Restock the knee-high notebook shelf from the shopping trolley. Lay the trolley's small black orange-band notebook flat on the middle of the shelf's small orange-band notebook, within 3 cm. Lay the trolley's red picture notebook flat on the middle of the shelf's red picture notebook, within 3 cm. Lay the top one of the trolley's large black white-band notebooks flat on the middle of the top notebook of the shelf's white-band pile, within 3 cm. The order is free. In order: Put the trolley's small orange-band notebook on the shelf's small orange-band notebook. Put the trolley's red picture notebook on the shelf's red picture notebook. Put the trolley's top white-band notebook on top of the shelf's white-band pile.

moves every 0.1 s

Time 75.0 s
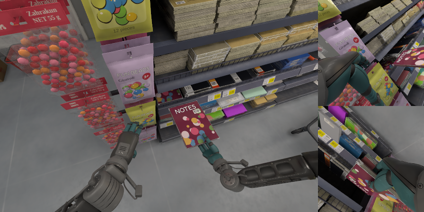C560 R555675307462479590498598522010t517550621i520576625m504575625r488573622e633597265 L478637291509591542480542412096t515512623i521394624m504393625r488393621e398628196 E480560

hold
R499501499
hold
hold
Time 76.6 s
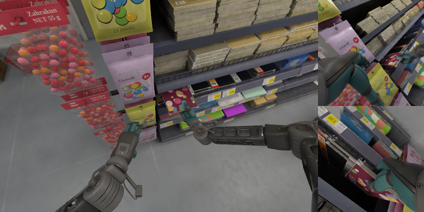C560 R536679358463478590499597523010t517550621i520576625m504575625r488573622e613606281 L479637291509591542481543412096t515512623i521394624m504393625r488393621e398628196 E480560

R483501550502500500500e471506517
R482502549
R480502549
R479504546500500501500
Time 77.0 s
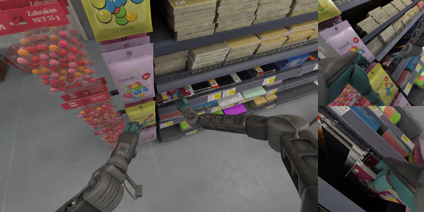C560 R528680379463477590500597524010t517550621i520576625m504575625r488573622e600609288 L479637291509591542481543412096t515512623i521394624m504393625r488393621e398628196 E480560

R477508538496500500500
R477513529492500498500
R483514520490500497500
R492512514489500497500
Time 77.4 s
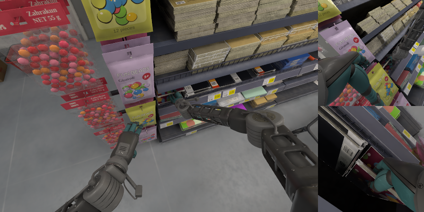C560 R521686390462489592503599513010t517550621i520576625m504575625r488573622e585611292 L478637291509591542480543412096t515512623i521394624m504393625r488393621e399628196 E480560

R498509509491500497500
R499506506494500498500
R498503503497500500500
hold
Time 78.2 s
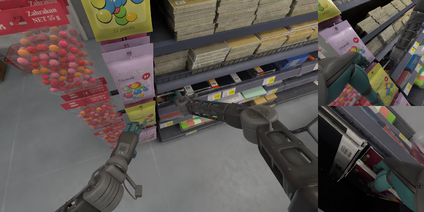C560 R520689392462498593505600504013t515551620i520580625m503579625r488577622e580608295 L479637291509591542480543412096t515512623i521394624m504393625r488393621e398628196 E480560

Rt492479504i499515500m500515502r502515501
Rt495476505i498515499m501515501r501515500
R500501500499500499500t498490501i498515497m501515499r501515498
R500500500t500501500i499513497m501512498r499515498
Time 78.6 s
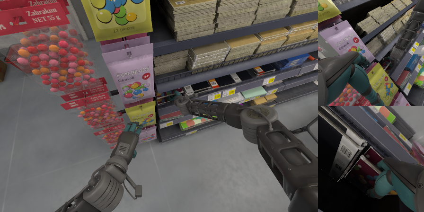C560 R520689392462499593506600504058t508528625i518602623m504601626r489599621e580608295 L479637291509591542480543412096t515512623i521394624m504393625r488393621e398628196 E480560

Rt500505499i501508498m500508496r498513497
Ri502497502m499501497r498504499
Ri503492503m499498498r499494501
Rt500501500i502492503m499498500r501490502
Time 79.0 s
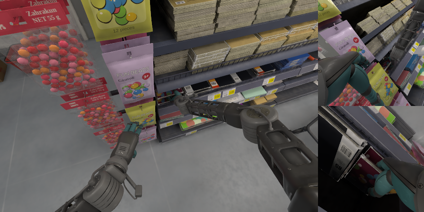C560 R520689392462499593506600504055t508533624i520602624m503604623r487603621e580608295 L479637291509591542480543412096t515512623i521394624m504393625r488393621e398628196 E480560

Rr501491502
hold
Rr500496500
Rr500495500
R500498500497500499500i500498501r500493500
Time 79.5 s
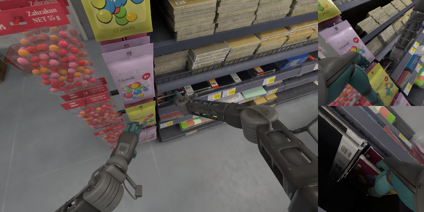C560 R520689392462499593506600503053t508534624i521600625m503603623r487596622e580608295 L478637291509591542480543412096t515512623i521394624m504393625r488393621e398628196 E480560

R500497499492501499500i501497501r500493501
R500495499488501498500i501496502r501493501
R501495498484501497500
R501494498483500497500i501497501r501497501
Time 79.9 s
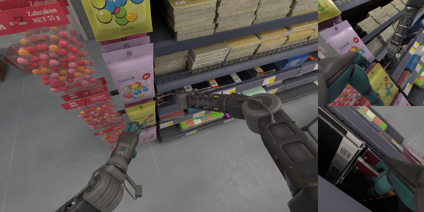C560 R521688391464517592509598485051t508534624i522597626m503603623r488591623e579599300 L479637291509590542480543412096t515512623i521394624m504393625r488393621e398628196 E480560

R501494498484501497500i501496501r500501500e490471511
R502496496485501497500i501496501r499506499e493480507
R503500491486501497500i501496501r499509498e500490503
R503501486490500497500r499505499e506494501
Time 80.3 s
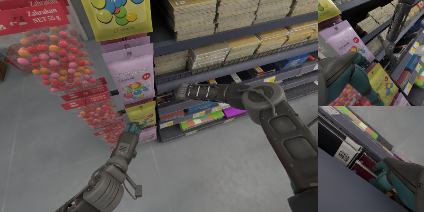C560 R522688389466536587513593466050t508534624i523595627m503603623r487598621e576590303 L478637291509591542480543412096t515512623i521394624m504393625r488393621e398628196 E480560

R504501482r499500500e514496499
R506500481r500497501e517494499
R507500479499500500500
R508500476r501499500
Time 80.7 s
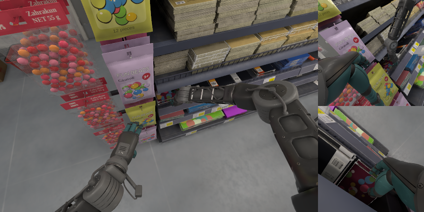C560 R524688380466539586514592464049t508534624i523592628m503603623r487596622e583588303 L479637291509590542480543412096t515512623i521394624m504393625r488393621e398628196 E480560

R509499474
R512498467t500499500
R516496458
R519495451
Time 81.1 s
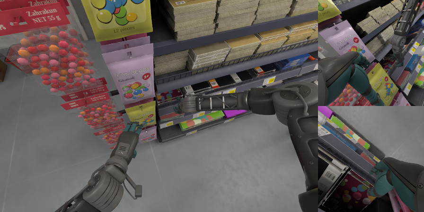C560 R530687365466539586514592463050t508533624i523592628m503603623r488596622e595586300 L478637291509590542480543412096t515512623i521394624m504393625r488393621e398628196 E480560

R519493449501499501500r500501500
R517489450501496504500
R515484453502493508500
R512479460503490511500
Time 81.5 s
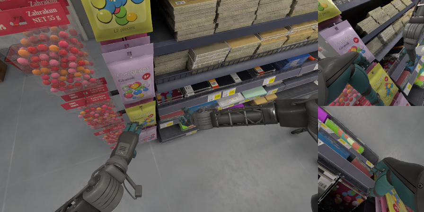C560 R536681345458535584510594466050t508533624i523592628m503603623r488597622e613584291 L478637291509590542480543412096t515512623i521394624m504393625r488393621e398628196 E480560

R507476470503488512500
R503475479504487513500
R500475483504487514500
R500476484504487514500
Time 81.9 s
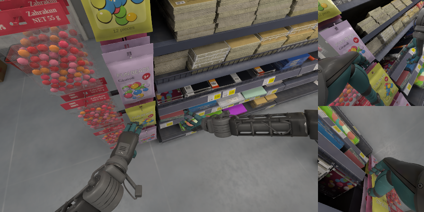C560 R536670335438521576497596471050t508533624i523592628m503603623r488597622e627580280 L478637291509590542480543412096t515512623i521394624m504393625r488393621e398628196 E480560

R501476484504487514500
R503476483503486514500
R507476482503486513500
R515481483502487510500
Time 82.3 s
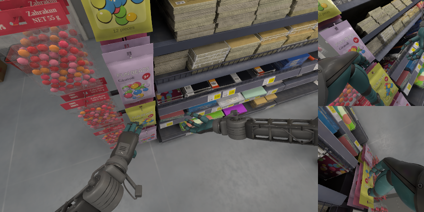C560 R537660327422505563484595474050t508533624i523592628m503603623r488597622e636577269 L478637291509590542480543412096t515512623i521394624m504393625r488393621e398628196 E480560

R524490484501490505500
R529495487499493501500
R534503487498495497500
R540510488497497493500e513495472 Le501500500
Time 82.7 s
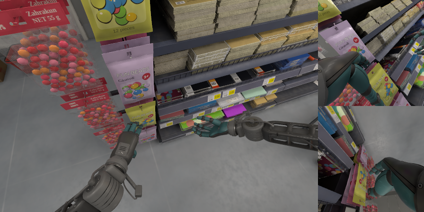C560 R550659321417506555487595471050t508533624i523592628m503603623r488597622e643573258 L479637291509590542480543412096t515512623i521394624m504393625r488393621e398628196 E480560

R545516489496499489500e510493476
R552520490494501485500
R553518493494502483500
R542508496495501484500
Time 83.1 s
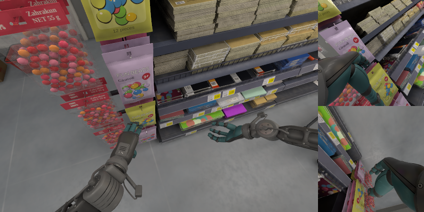C560 R570667317421526555506593463050t508533624i523592628m503603623r488597622e646570249 L479637291509591542480543412096t515512623i521394624m504393625r488393621e398628196 E480560

R535498498495501483500
R527486501494501482500
R519474503494500481500
R510461506494499481500
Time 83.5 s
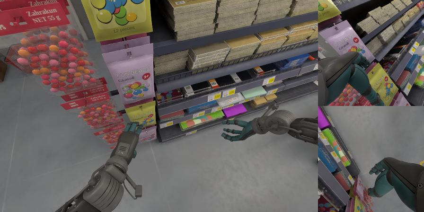C560 R581661317431550552529585456050t508533624i523592628m503603623r488597622e648564243 L479637291509590542480543412096t515512623i521394624m504393625r488393621e398628196 E480560

R501452508494499482500e502498494
R495446509495499483500
R492446509495498484500
R492452508495498486500
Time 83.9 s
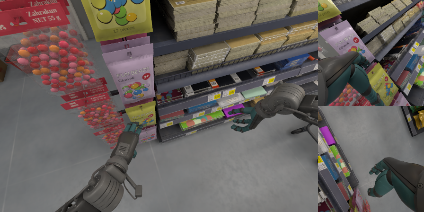C560 R581640321445570547549572451050t508533624i523592628m503603623r488597622e648564243 L478637291509590542480543412096t515512623i521394624m504393625r488393621e398628196 E480560

R492460506496499489500
R493470504497499493500
R495480503498499495500
R497490502
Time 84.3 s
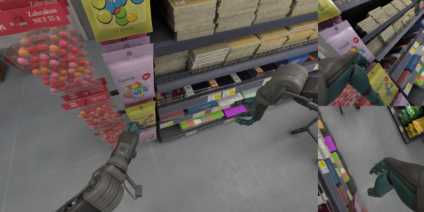C560 R579629323453577544557564449050t508533624i523592628m503603623r488597622e646565249 L479637291509590542480543412096t515512623i521394624m504393625r488393621e398628196 E480560

hold
hold
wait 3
R500501499
hold
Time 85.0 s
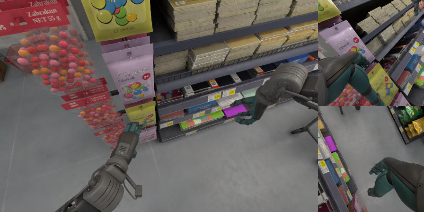C560 R579629322452576543557564449050t508533624i523592628m503603623r488597622e646565250 L479637291509590542480543412096t515512623i521394624m504393625r488393621e398628196 E480560

hold
hold
B500499500
B500497499
B500492498
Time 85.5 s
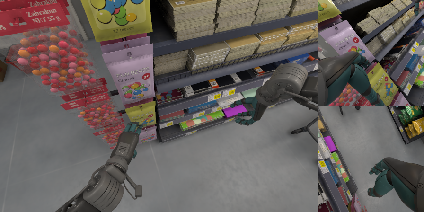C560 R579629322452576543557564449050t508533624i523592628m503603623r488597622e646565250 L478637291509591542480543412096t515512623i521394624m504393625r488393621e399628196 E480560

B500487496
B500482494
B499477493
B499473492
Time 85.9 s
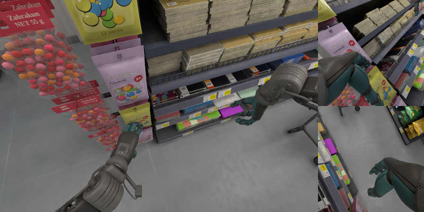C560 R579629322452576544557564449050t508533624i523592628m503603623r488597622e646565249 L478637291509590542480543412096t515512623i521394624m504393625r488393621e399628196 E480560

B500468491
B500464489
B500459488
B500455486
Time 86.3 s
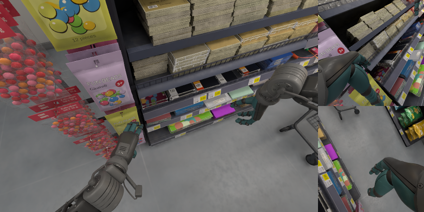C560 R579629322452576544557564449050t508533624i523592628m503603623r488597622e646565249 L478637291509590542480543412096t515512623i521394624m504393625r488393621e399628196 E480560

B501451485
B502448484
B502444484
B503441483
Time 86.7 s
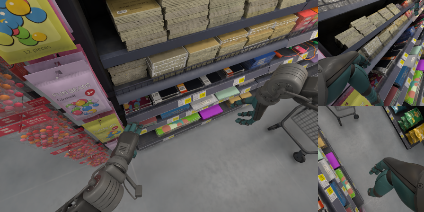C560 R579629322452576544557565449050t508533624i523592628m503603623r488597622e646565249 L478637291509590542480543412096t515512623i521394624m504393625r488393621e399628196 E480560

B504437481
B505434480
B506432480
B508430479
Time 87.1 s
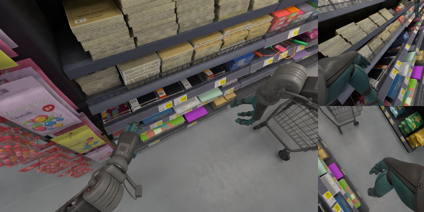C560 R579629322452576544557564449050t508533624i523592628m503603623r488597622e646565249 L479637291509590542480543412096t515512623i521394624m504393625r488393621e398628196 E480560

B509427478
B510425478
B511424478
B513424477
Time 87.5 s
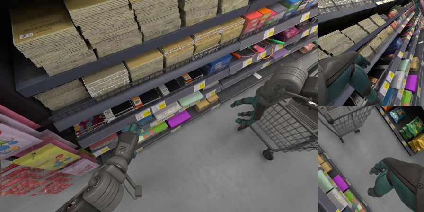C560 R579629322452576544557564449050t508533624i523592628m503603623r488597622e646565249 L479637291509590542480543412096t515512623i521394624m504393625r488393621e398628196 E480560

B514424477
B515423477
B517423477
R501500500 B519423477
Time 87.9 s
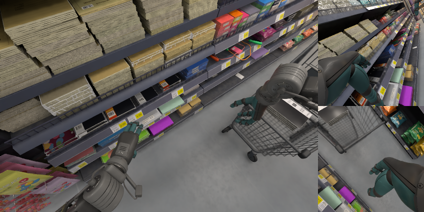C560 R579629322452576543557564449050t508533624i523592628m503603623r488597622e646565250 L479637291509591542480542412096t515512623i521394624m504393625r488393621e398628196 E480560

B519424477
B520425477
B521427478
B522429478
